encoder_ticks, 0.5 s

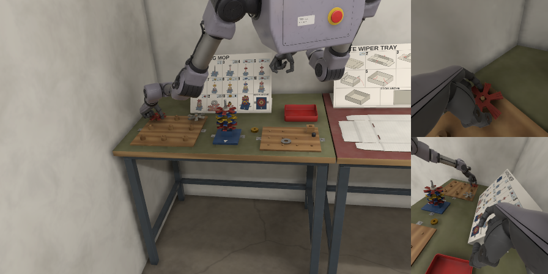R joints 20 -3 100 41 -111 -30, 462 -119 973, -37 18 -91, 53 85 -5, 21, tips 16 21 109, 23 71 109, 5 43 74, -11 40 66, -27 38 59. L joints 21 23 52 21 -35 40, 583 503 812, 26 -32 -91, -70 -71 5, 37, tips 15 -11 124, 24 -82 126, 5 -44 74, -11 -40 66, -27 -38 60. Torso joints 553. Base. Camera -989 474 1494, 87 -12 -47, -18 -98 -10
2273,2010,3184,2511,784,1702,21,16,21,109,23,71,109,5,43,74,-11,40,66,-27,38,59,2291,2307,2637,2282,1649,2509,37,15,-11,124,24,-82,126,5,-44,74,-11,-40,66,-27,-38,60,553,0,0,2048

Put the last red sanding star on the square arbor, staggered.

2273,2010,3184,2511,785,1702,21,16,21,109,23,71,109,5,43,74,-11,40,66,-27,38,60,2291,2306,2634,2279,1652,2510,31,15,-15,124,24,-77,126,5,-44,74,-11,-40,66,-27,-38,60,553,0,0,2048
